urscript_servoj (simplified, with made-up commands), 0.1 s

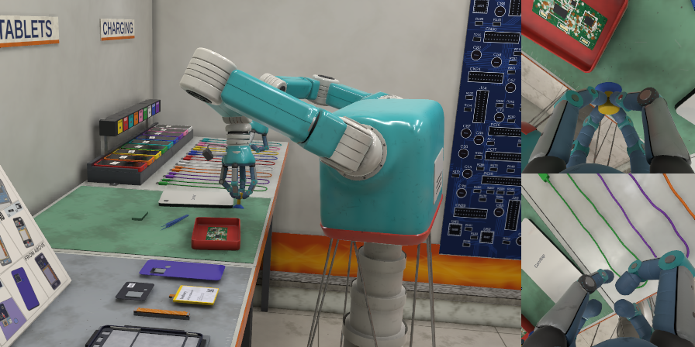R joints 88 58 -64 118 81 -84 -121, 469 -150 915, 33 12 -94, -88 -33 -35, 6, tips 0 0 123, 19 0 91, 0 19 91, -19 0 91. L joints 115 51 -99 120 -67 76 92, 349 150 874, -12 14 -98, 98 16 -9, 11, tips 0 12 119, 11 0 120, 0 -12 121, -13 0 121. Torso joints 319. Base. Camera -225 1464 1303, 35 -90 -25, -93 -38 4
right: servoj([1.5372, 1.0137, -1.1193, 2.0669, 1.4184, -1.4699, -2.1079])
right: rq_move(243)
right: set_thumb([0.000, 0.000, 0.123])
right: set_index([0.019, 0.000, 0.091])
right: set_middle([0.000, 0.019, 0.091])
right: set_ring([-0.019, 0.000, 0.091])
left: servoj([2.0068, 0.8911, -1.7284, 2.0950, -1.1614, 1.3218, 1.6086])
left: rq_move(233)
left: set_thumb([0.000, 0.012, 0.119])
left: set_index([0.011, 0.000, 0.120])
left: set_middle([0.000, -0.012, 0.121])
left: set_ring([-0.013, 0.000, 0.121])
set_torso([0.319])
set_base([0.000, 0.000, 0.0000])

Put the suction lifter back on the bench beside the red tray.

right: servoj([1.5353, 1.0125, -1.1209, 2.0663, 1.4162, -1.4684, -2.1079])
right: rq_move(242)
right: set_index([0.019, 0.000, 0.092])
right: set_middle([0.000, 0.020, 0.091])
right: set_ring([-0.019, 0.000, 0.092])
left: servoj([2.0070, 0.8960, -1.7472, 2.1480, -1.2313, 1.2002, 1.7674])
left: rq_move(255)
left: set_thumb([0.000, -0.015, 0.097])
left: set_index([-0.028, 0.000, 0.080])
left: set_middle([0.000, 0.028, 0.080])
left: set_ring([0.027, 0.000, 0.079])
